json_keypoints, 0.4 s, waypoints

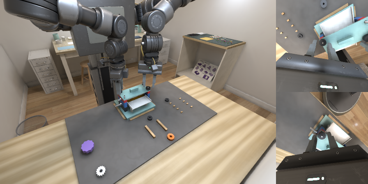R 387 -53 128, 0 0 -100, -80 60 0, 35. L 434 91 139, 0 0 -100, -61 -79 0, 36. Base. Camera 880 -238 497, -69 41 -59, 50 87 1
{"right": {"points": [387.3, -53.0, 247.9, 409.3, -69.6, 127.9, 365.0, -36.2, 127.9]}, "left": {"points": [433.8, 91.1, 258.9, 416.8, 68.9, 138.9, 450.9, 113.0, 138.9]}, "base": [0.0, 0.0, 0.000]}

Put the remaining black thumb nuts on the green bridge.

{"right": {"points": [416.2, -35.9, 270.6, 448.3, -43.9, 150.6, 383.9, -27.7, 150.7]}, "left": {"points": [439.4, 111.0, 266.8, 436.2, 83.1, 146.8, 442.9, 138.4, 146.8]}}
